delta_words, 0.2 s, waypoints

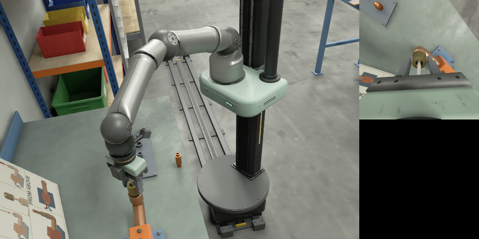R -212 731 616, 0 100 0, 82 0 -57, 44. Base. Camera 1731, -6 62 78, 99 10 0

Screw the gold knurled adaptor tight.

R close 37
